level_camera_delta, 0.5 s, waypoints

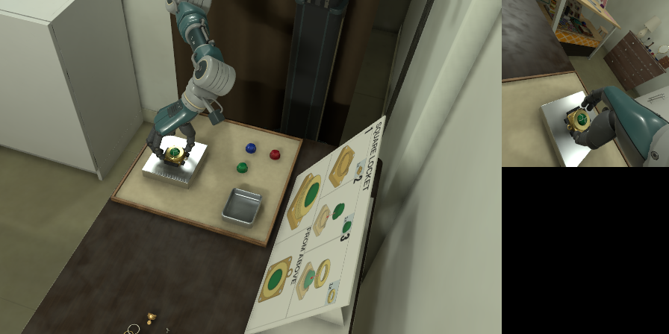R -147 841 753, 0 100 -1, -96 0 -27, 50, tips 15 14 124, 24 79 125, 7 79 125, -10 40 66, -21 39 60. Base. Camera 901, 3 77 64, 100 -4 0

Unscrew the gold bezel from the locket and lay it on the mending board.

R501502502501556501501t500500500i500500500m499501500r500500500l501499499 B500500500
